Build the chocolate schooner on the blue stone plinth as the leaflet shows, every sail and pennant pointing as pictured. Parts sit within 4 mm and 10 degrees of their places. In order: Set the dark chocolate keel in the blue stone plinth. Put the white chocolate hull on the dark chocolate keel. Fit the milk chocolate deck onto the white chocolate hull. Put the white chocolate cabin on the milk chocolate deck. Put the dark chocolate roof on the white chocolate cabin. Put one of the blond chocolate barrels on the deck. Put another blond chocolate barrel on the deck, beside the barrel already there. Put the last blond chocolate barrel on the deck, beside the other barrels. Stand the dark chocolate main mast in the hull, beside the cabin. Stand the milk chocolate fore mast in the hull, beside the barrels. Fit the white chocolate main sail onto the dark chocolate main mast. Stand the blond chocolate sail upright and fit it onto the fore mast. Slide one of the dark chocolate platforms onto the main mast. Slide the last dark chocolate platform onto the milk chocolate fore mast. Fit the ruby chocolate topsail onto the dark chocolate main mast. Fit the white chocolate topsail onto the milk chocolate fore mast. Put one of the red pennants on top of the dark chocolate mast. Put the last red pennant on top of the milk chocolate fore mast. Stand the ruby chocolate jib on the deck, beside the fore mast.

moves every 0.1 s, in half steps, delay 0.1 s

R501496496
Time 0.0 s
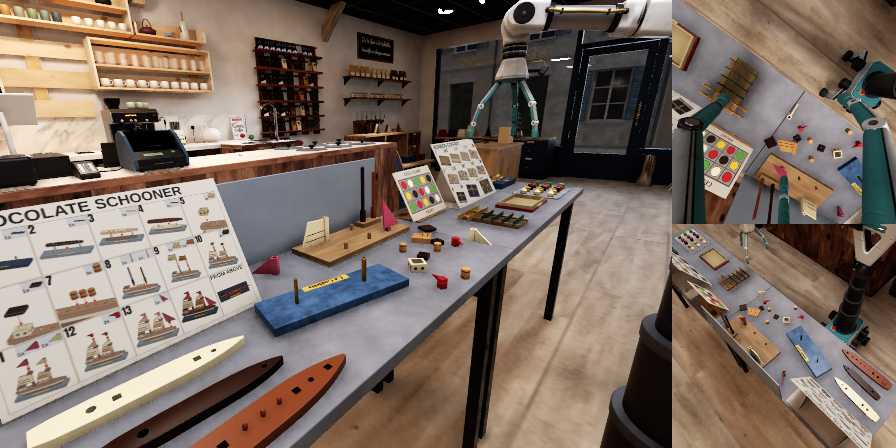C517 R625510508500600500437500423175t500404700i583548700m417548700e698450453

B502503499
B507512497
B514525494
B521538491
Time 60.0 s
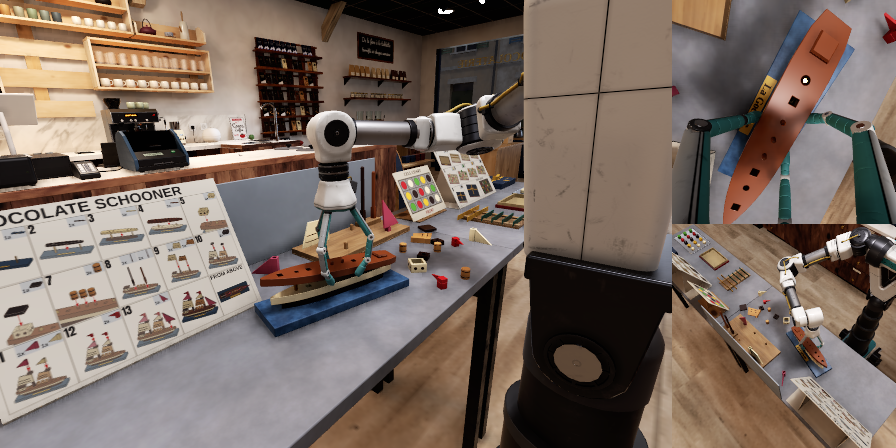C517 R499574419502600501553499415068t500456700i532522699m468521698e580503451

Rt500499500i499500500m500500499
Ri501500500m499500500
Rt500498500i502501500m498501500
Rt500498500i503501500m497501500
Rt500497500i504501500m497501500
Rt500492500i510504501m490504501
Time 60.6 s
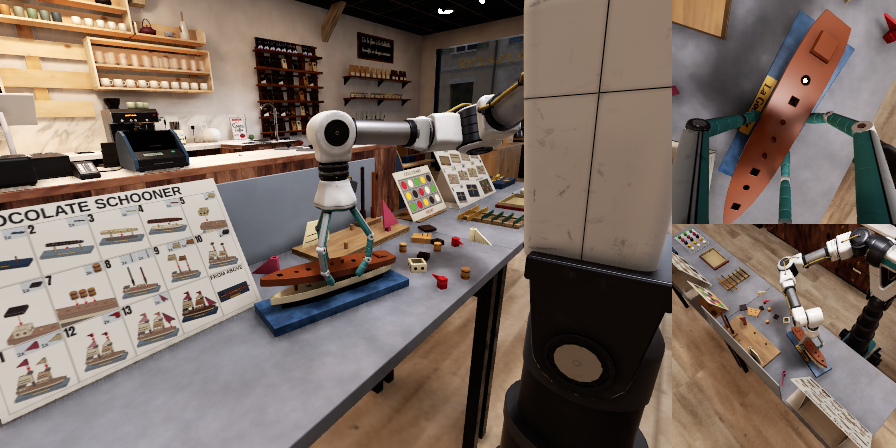C517 R499574419502600501553500415074t500453700i535523699m465522698e580503451

Ri510504501m490504501
Rt500496500m492503501
Ri503501500m496501500
R501492498
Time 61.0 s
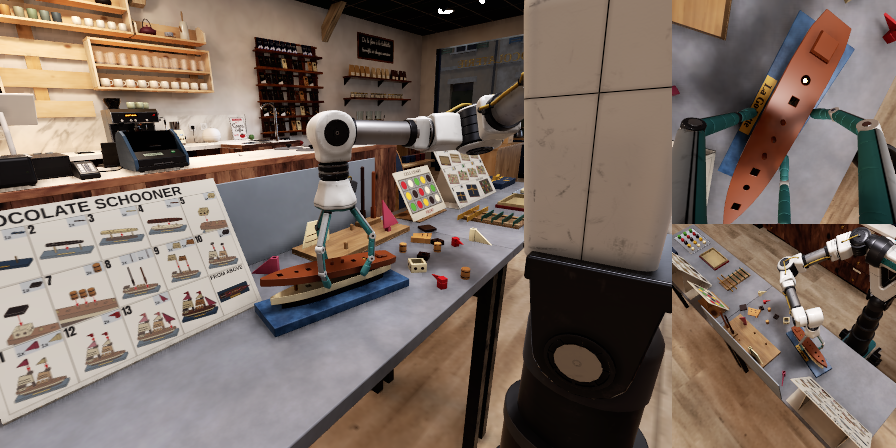C517 R499574419502600501553500415092t500447700i545527700m455526700e580503451

R501482498i501500500
R501468498
R499458497
R499458497
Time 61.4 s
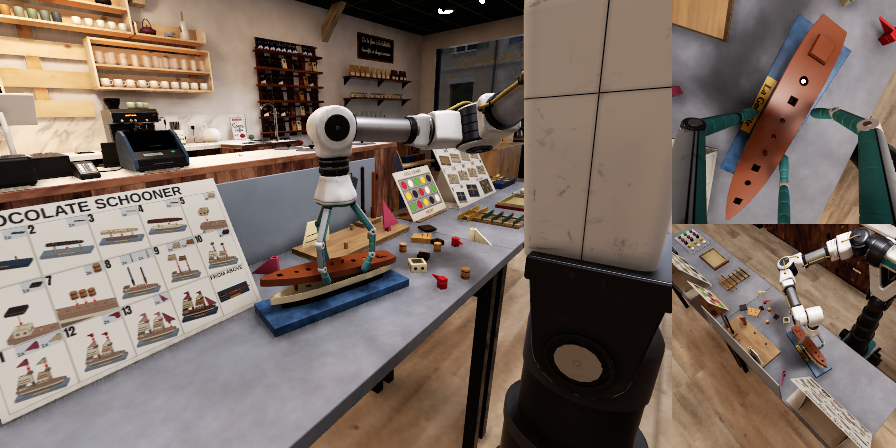C517 R499570419502600501553500415093t500447700i545526700m454526699e580501451

R500466496
R500478496
hold
R499494497
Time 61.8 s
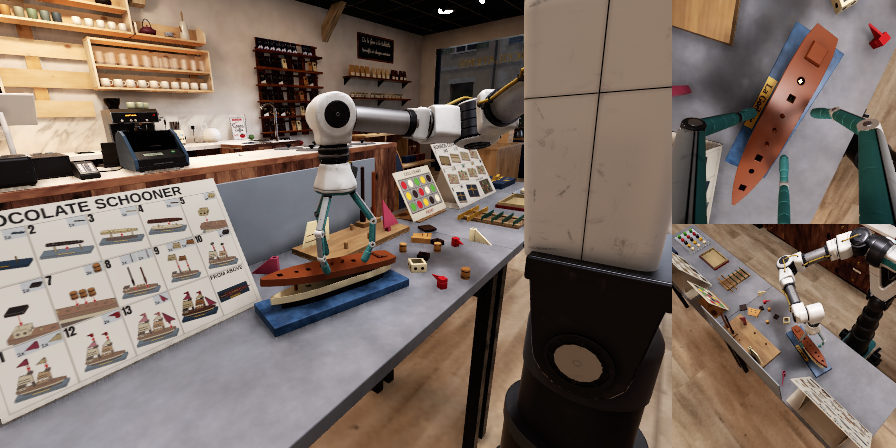C517 R499565419502600501553500416093t500447700i545526700m454526699e580500452

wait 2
Rt500506500i495497500m505497500
Rt500511500i491494500m510494500
Rt500512500i490494500m510494500
Rt500512500i490494500m510494500
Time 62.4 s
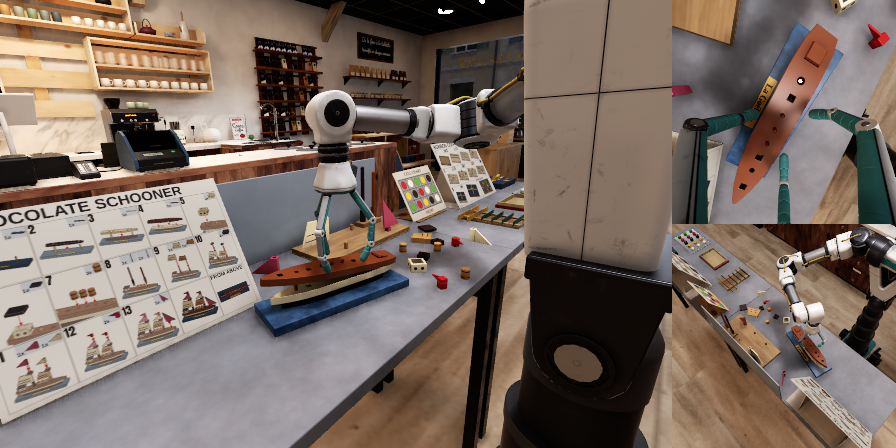C517 R499565419502600501553500415077t500455700i539522700m461522699e580500452

Rt500512500i489494500m510494500
Rt500512500i489494500m510494500
Rt500512500i489494500m510494500
Rt500512500i489494500m510494500
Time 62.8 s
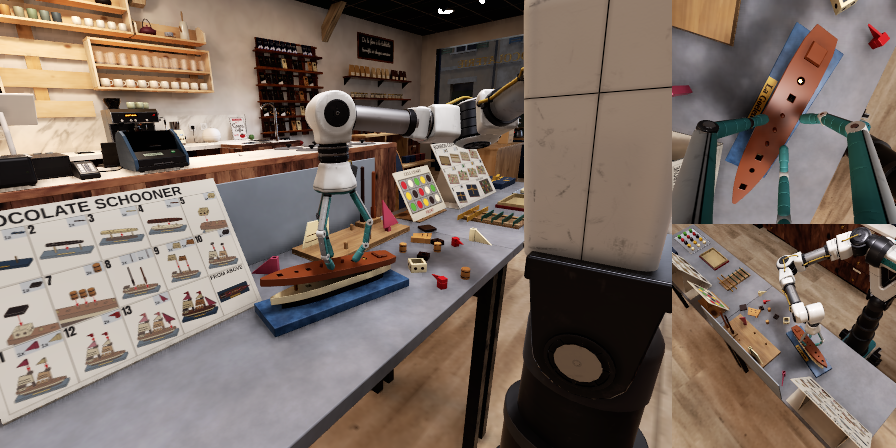C517 R499565419502600501553500415047t500471700i526515700m473515699e580500452

Rt500512500i489494500m510494500
Rt500511500i490494500m510494500
Rt500505500i495497500m504498500
Rt500503500i497498500m505498500
